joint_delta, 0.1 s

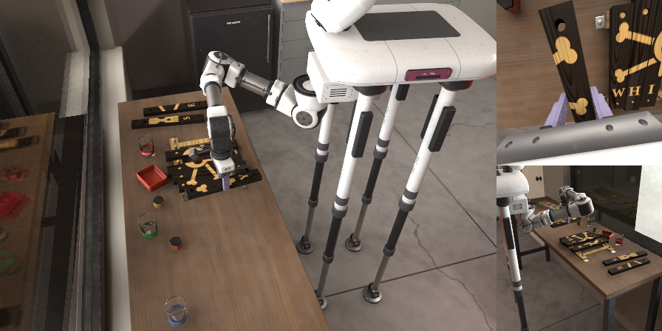R joints 32 106 -80 124 -71 89 78, 559 212 116, -1 0 -100, 27 -96 -1, 41. Torso joints 597. Base. Camera 568 1154 1073, -7 -72 -69, -100 10 0

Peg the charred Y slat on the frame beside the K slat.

R601487517531500512443484
